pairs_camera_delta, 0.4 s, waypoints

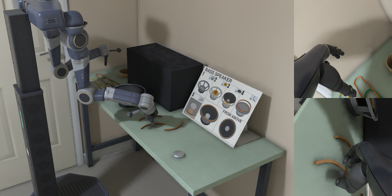R 32 141 1827, 38 79 48, -24 -42 88, 9, tips 18 30 106, 18 64 108, 6 44 74, -10 40 66, -21 39 60. L -293 -278 2323, -9 55 83, 16 83 -54, 94, tips 15 8 124, 24 -101 125, 6 -101 125, -10 -40 66, -22 -39 59. Base. Camera 930, 0 -90 -44

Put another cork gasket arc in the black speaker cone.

R: position x=+0 y=+7 z=+4 rotation rx=+0.0 ry=-0.1 rz=+0.3 grip=+1 thumb thumb_x=+0 thumb_y=+0 thumb_z=+0 index index_x=-1 index_y=+0 index_z=+0 middle middle_x=+0 middle_y=+0 middle_z=+0 ring ring_x=+0 ring_y=+0 ring_z=-1 little little_x=+0 little_y=+0 little_z=+0 | L: position x=+0 y=+0 z=+0 rotation rx=-0.1 ry=+0.1 rz=-0.1 grip=-1 thumb thumb_x=+0 thumb_y=+0 thumb_z=+0 middle middle_x=+0 middle_y=-1 middle_z=+0 ring ring_x=+0 ring_y=+0 ring_z=-1 little little_x=+1 little_y=+0 little_z=-1 | base forward=+0 left=+0 turn_left=+0.0
